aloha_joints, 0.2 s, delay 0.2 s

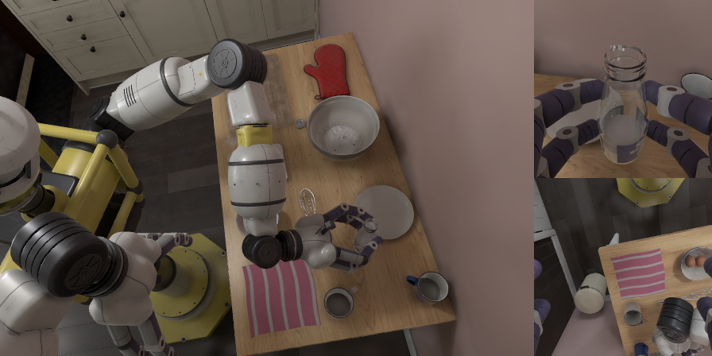R joints 145 28 -99 99 -40 99 149, 468 -130 1255, 0 0 -100, -21 98 0, 202, tips 29 -117 235, 29 116 235, -29 116 235, -29 -116 235. L joints 118 12 -124 104 -126 88 35, 870 190 937, 77 43 -46, 50 -87 1, 41, tips 30 34 233, 29 -33 233, -29 -43 234, -29 43 234. Torso joints 492. Camera 814 -168 2014, -23 40 -89, 96 25 -14
[2.054, 0.218, -2.170, 1.808, -2.191, 1.539, 0.612, 0.20, 0.030, 0.034, 0.233, 0.029, -0.033, 0.233, -0.029, -0.043, 0.234, -0.029, 0.043, 0.234, 2.529, 0.482, -1.734, 1.726, -0.699, 1.731, 2.604, 1.00, 0.029, -0.117, 0.235, 0.029, 0.116, 0.235, -0.029, 0.116, 0.235, -0.029, -0.116, 0.235, 0.492]

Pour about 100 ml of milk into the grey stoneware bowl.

[2.055, 0.218, -2.169, 1.809, -2.191, 1.540, 0.612, 0.13, 0.030, 0.020, 0.229, 0.029, -0.008, 0.224, -0.029, -0.006, 0.221, -0.029, 0.006, 0.221, 2.529, 0.482, -1.734, 1.727, -0.699, 1.731, 2.605, 1.00, 0.029, -0.117, 0.235, 0.029, 0.116, 0.235, -0.029, 0.116, 0.235, -0.029, -0.116, 0.235, 0.492]
